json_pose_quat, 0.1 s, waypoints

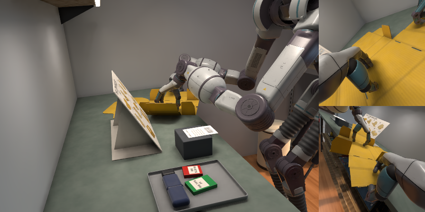R 588 -451 8, 8 25 -97, 69 68 23, 28, tips 22 24 134, 25 91 135, 9 55 93. L 662 -137 23, 0 -1 -100, -89 46 -1, 63, tips 21 -17 153, 29 -99 155, 6 -101 154. Base. Camera 751 1185 489, -2 -95 -32, -100 5 -8
{"right": {"position": [0.588, -0.451, 0.008], "rotation": [0.011, -0.376, -0.917, -0.131], "gripper": 0.028, "thumb": [0.022, 0.024, 0.134], "index": [0.025, 0.091, 0.135], "middle": [0.009, 0.055, 0.093]}, "left": {"position": [0.662, -0.137, 0.023], "rotation": [0.001, 0.518, -0.855, 0.003], "gripper": 0.063, "thumb": [0.021, -0.017, 0.153], "index": [0.029, -0.099, 0.155], "middle": [0.006, -0.101, 0.154]}, "base": [0.000, 0.000, 0.000]}

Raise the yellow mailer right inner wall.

{"right": {"position": [0.591, -0.445, 0.017], "rotation": [0.012, -0.378, -0.916, -0.131], "gripper": 0.025, "thumb": [0.026, 0.028, 0.132], "index": [0.024, 0.091, 0.135]}, "left": {"position": [0.661, -0.138, 0.010], "rotation": [0.002, 0.520, -0.854, 0.003], "gripper": 0.062, "thumb": [0.026, -0.019, 0.154], "index": [0.030, -0.100, 0.155], "middle": [0.005, -0.101, 0.154]}}
